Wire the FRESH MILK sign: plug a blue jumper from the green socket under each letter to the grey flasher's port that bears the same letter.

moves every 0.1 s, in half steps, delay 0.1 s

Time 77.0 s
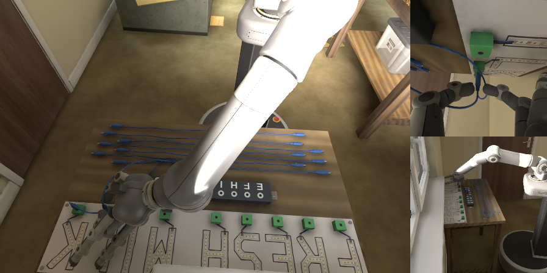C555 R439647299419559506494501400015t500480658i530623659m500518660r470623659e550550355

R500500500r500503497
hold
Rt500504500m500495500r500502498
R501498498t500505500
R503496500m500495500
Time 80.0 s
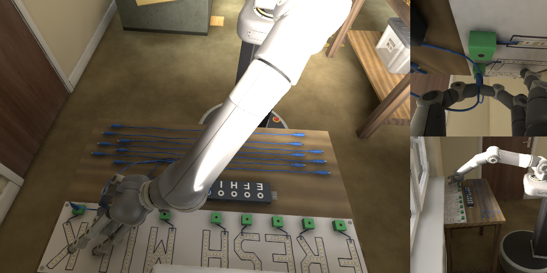C555 R437648299419559505494500400000t500487655i530595676m500510658r470599675e548552355

R500506500t500500499i500517491m500495496r500516490
R499504502t500490502i500522487m500510501r500521486
R499502502t500489503i500522485m500513502r500519486
R502498501t500489503i500515488m500514503r500513490
R508492499t500494502i500509492m500507502
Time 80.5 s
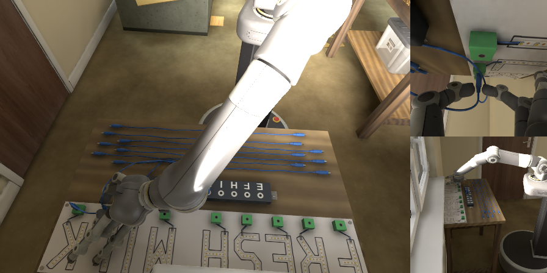C555 R437648300420559506494501400020t500477658i530620661m500521660r470622659e548551355

R518486498t500498500m500502500
R526476498m500499500
R530462499t500501500
R534452497m500499500
R530452499
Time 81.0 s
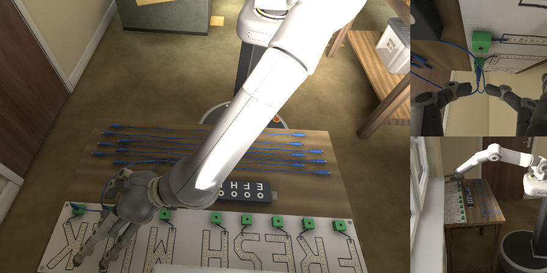C555 R444640299419559505494501400023t500476658i530624657m500522660r470625657e554544356

R519456501501502498500
R507462505500514493500
R499466509496528488500
R491472516494540481500
R489478522491548474500
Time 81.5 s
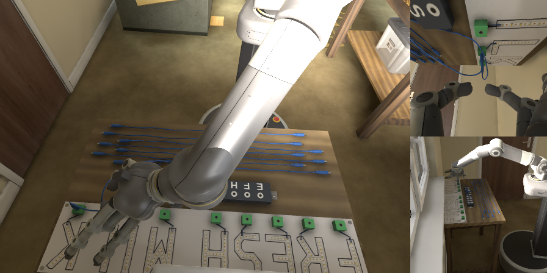C555 R447629301427566518475499403023t500476658i530624657m500522660r470625657e549538359

R489484526487552474500
R489488529486554475500
R488490531483556476500
R487494532479556478500
R487496532477556481500
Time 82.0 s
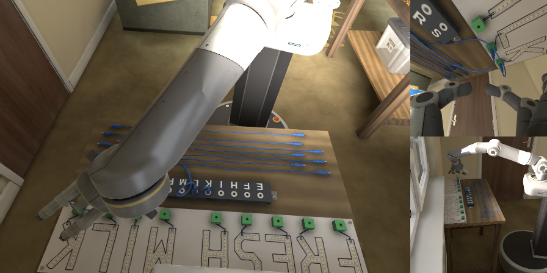C555 R445626309456582535434497425023t500476658i530624657m500522660r470625657e533543361

R489498534475556483500
R490500535474554484500
R490500535472554488500
R491500533471554492500
R491502530472554495500
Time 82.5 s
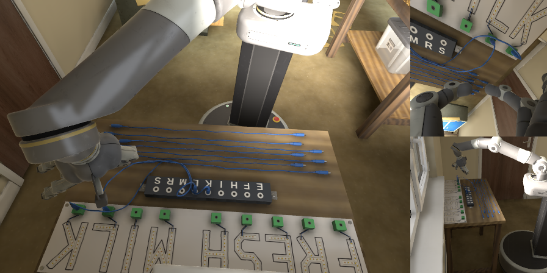C555 R442626318485595528405494470023t500476658i530624657m500522660r470625657e519540368

R493506531471554499500
R494506533470552501500
R495506531469552505500
R494508530471554509500
R498512528473554510500
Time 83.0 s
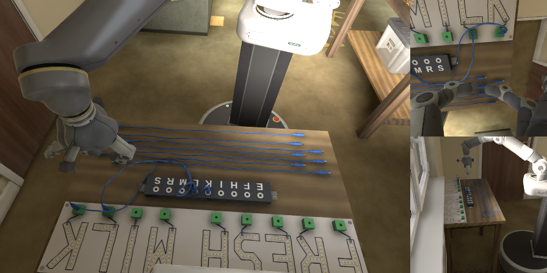C555 R441629326492600503405492529023t500476658i530624657m500522660r470625657e520521378

R499514526474552513500
R497514525477552518500
R498516523478554521500
R501518520481554523500
R501522520484552526500
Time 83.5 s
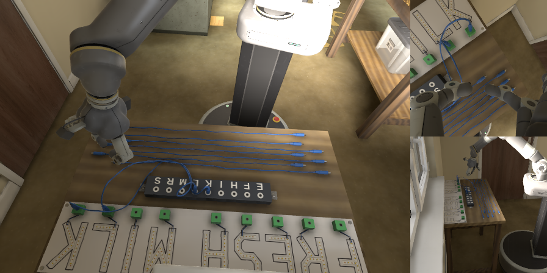C555 R440633333473596489434489575023t500476658i530624657m500522660r470625657e531512379

R500526514486552527500
R501528513489552529500
R500532510494550530500
R500534507496548529500
R501540506500546527500e589620433
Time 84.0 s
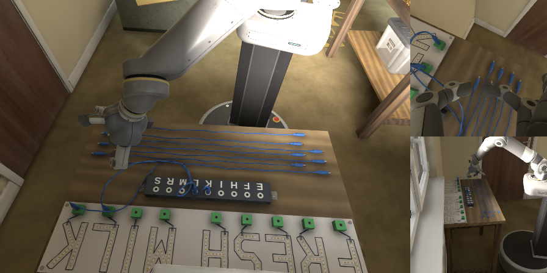C555 R439641337446584501482487597023t500476658i530624657m500522660r470625657e554528363

R502548501502540526500e570624446
R500554500502526518500e540602464
R500554500e511566481
R500536503
hold
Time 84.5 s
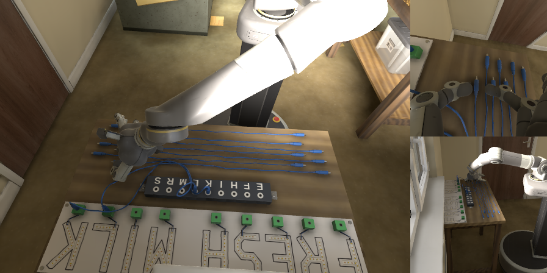C555 R439653338437577514504485599023t500476658i530624657m500522660r470625657e563549355

hold
hold
R498512499t500502500m500498500
R498522499t500505500m500495500
R498522499
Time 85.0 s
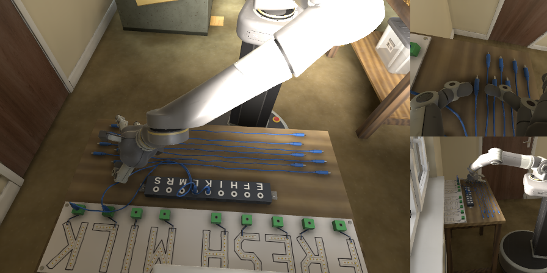C555 R439656338437577514503485599020t500477658i530624657m500520660r470625657e563551354

R500514500t500504500m500495500
R499510502t500503500m500495500
R500506500t500503500m500495500
R500506500t500503500m500495500
Rt500503500m500495500
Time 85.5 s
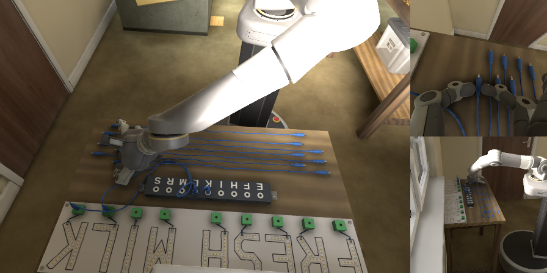C555 R439658338437577513503486599008t500482658i530624657m500514660r470625657e562553354

R500506503t500503500m500495500
Rt500504500m500499500
R499502504t500503499i500499501m500494497
R499498504t500512493i500497503m500479487r500496503
R500490503t500519487i500495505m500468475r500493506
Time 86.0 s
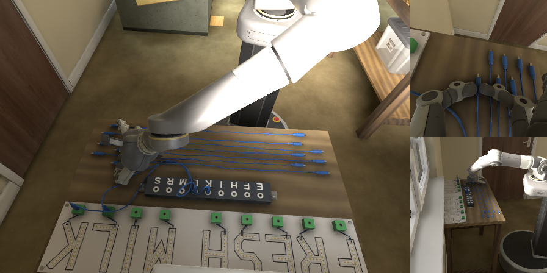C555 R439658338437577513503486599003t500485658i530624657m500511661r470624658e562552354

R499480502t500522485i500492506m500465472r500493506
R492472501t500519487i500492506m500469477r500492506
R483470500t500517489i500492506m500473482r500492506
R471466499t500514491i500492505m500478486r500492506
R460458501t500513492i500492505m500480487r500492505
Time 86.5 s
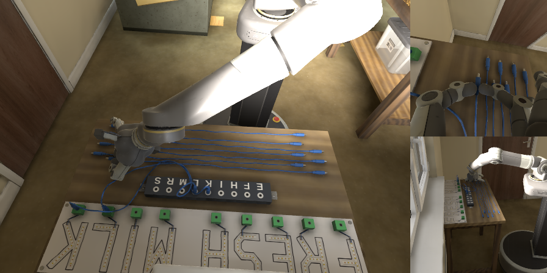C555 R436652338437577513503485599002t500484659i530614665m500510661r470613666e561549355

R457448502i500492505r500492505
R457440502i500492505r500492505
R467440501i500492504r500492504
R480444501i500492504
R490454500i500493504
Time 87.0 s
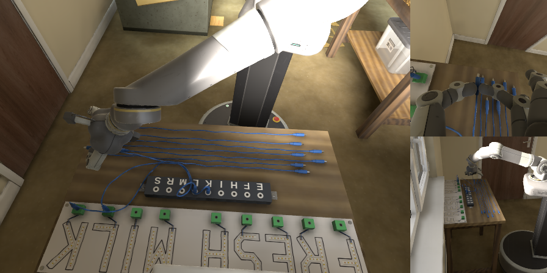C555 R425635339437577513503485599002t500484659i530600673m500510661r470600674e554540358

R497464500r500496502
R500482500i500496503r500495502
hold
hold
R517492483499504492500
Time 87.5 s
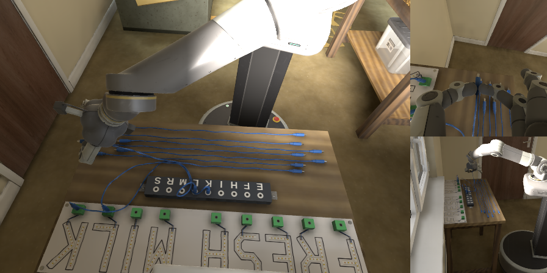C555 R425631339437577513503485599002t500484659i530595677m500510661r470594676e554538358

R539482466497508483500
R566480461496512475500t500514491i500500499m500478485
R591486464496516468500t500517489m500474482r500501500
R606488467494518464500t500519487m500471479
R613492472490518461500t500521485m500468475
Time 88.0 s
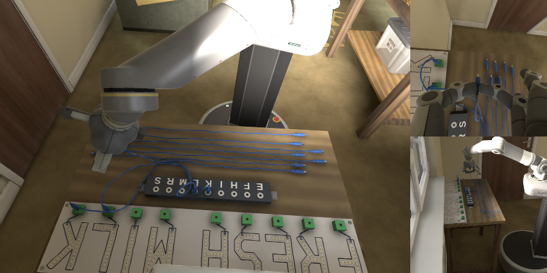C555 R443627330457589516511488599002t500484659i530594676m500510661r470595676e555533360

R615496476490518459500t500523484m500466472
R617498477490518459500t500525481m500463468
R618500478487518459500
R620502479486518458500r500499500
R619504481485518455500
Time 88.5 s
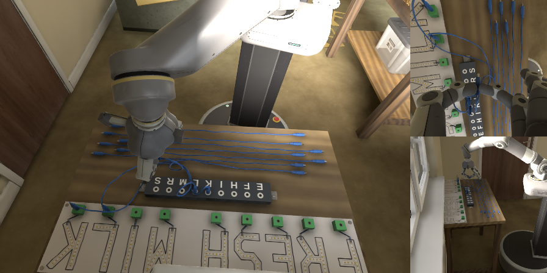C555 R479626322498600508526493596002t500485659i530595676m500510662r470595676e557520367

R616508481483520454500
R613512482481520455500
R609514484479518453500
R602516484476518454500
R595522484473518454500
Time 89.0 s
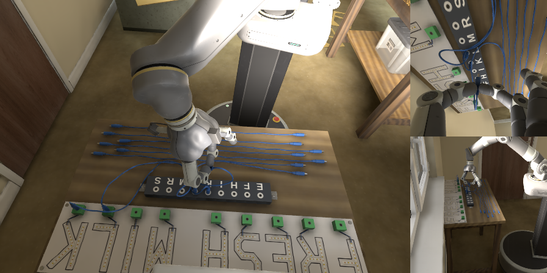C555 R511630317538591486540497591002t500485659i530595676m500510662r470594676e553513373

R584526485473518454500
R572530487472518456500
R557534489473516462500
R541538490475514466500
R525544493483510478500
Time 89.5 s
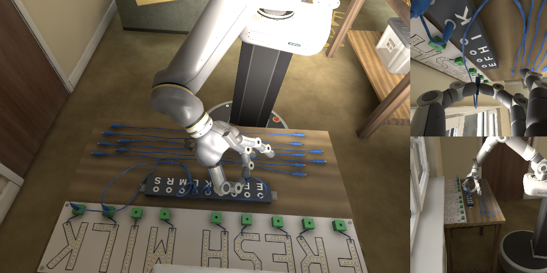C555 R530637312564565459553501585002t500485659i530595676m500510662r470594676e541517372

R511544495492506490500
R507526497t500524483i500499501m500464470
Rt500522484i500498501m500467473r500499500
R499502502t500519486m500470477r500499501
Rt500516489i500495502m500474482r500496502
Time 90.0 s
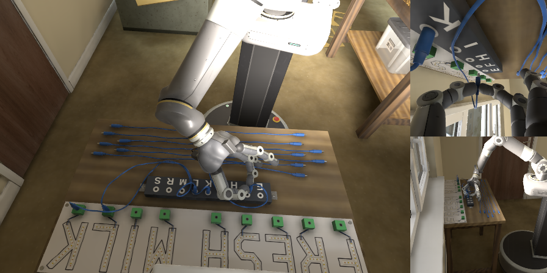C555 R532643311566561455556501583002t500485659i530594677m500510662r470593677e538522370

Rt500513491i500496502m500479486
Ri500499501r500499500
Ri500502499r500502499
hold
hold
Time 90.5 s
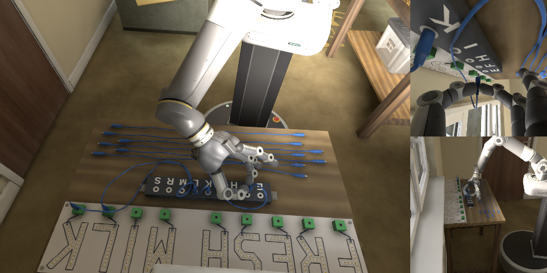C555 R532643311566561455556501583002t500485659i530592677m500510662r470592677e538522369

R500506500
R500514500t500513492i500502499r500501499
R500516500
R500512500
R499508502
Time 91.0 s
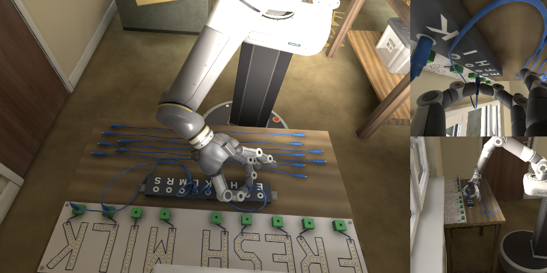C555 R532646311566561455556501583002t500485659i530594676m500510662r470593676e537524368

R499506502
R500506500
R500506500
hold
R500504500t500515490m500476483r500501500
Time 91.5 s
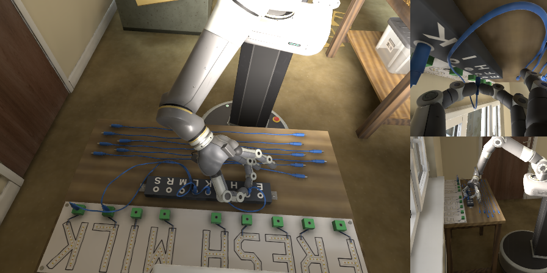C555 R531648311566561455556501583002t500485660i530594676m500510662r470594676e537525368

R500506500t500518488m500473480
Rt500520486m500470476
R500506500t500522484m500467473
Rt500524482m500464469
R500506500t500525481m500463467
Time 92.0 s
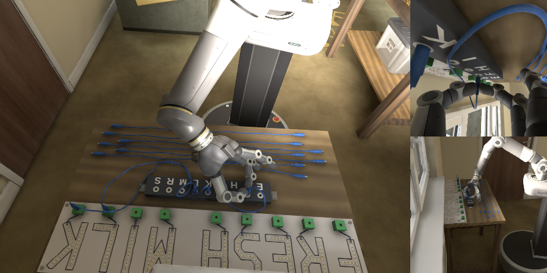C555 R532648311566560455556501583002t500485659i530594676m500510662r470595676e536525368

R500508500
Rm500463468
R500508500
hold
hold
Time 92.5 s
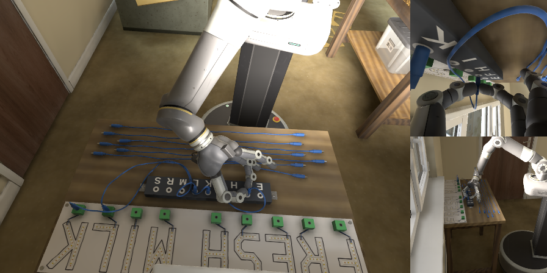C555 R532648311566560455556501583002t500485659i530594676m500510662r470595676e536525368

R500504500502498501500t500519486m500470477
R500502500t500507496m500488494
R500500500t500499500m500501500
R500498500t500498500m500502500
R503494500t500496500m500504500
